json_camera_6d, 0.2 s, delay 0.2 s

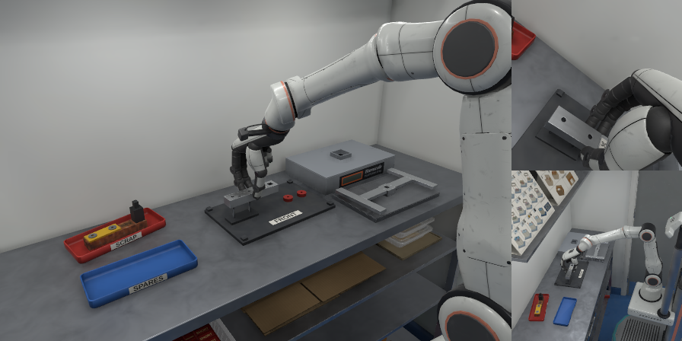R -12 48 991, 3 91 41, -57 -32 76, 26, tips 22 43 176, 34 91 178, 9 90 178, -14 60 79, -31 59 72. Base. Camera 531, -3 -92 -40
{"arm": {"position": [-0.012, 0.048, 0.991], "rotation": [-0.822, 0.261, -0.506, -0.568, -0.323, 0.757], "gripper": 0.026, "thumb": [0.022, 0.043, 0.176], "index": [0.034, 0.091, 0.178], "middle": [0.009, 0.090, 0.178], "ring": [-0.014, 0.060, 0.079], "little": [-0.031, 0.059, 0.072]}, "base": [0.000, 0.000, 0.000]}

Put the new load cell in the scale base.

{"arm": {"position": [-0.012, 0.050, 0.992], "rotation": [-0.823, 0.260, -0.506, -0.568, -0.324, 0.757], "gripper": 0.011, "thumb": [0.025, 0.072, 0.167], "index": [0.032, 0.075, 0.173], "middle": [0.008, 0.076, 0.172], "ring": [-0.014, 0.060, 0.079], "little": [-0.031, 0.059, 0.072]}, "base": [0.000, 0.000, 0.000]}
